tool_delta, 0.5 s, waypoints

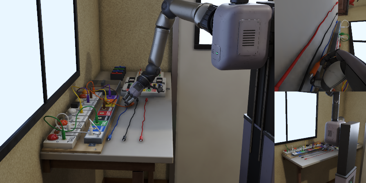R -47 547 1653, -55 81 18, -33 -1 -95, 11, tips 14 23 90, 14 56 91, 5 37 63, -8 34 56. Base. Camera 543, 0 28 96, 100 0 0

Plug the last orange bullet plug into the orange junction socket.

R503500500500500500499t500500500i500500500m500500500r500500500 B500500500
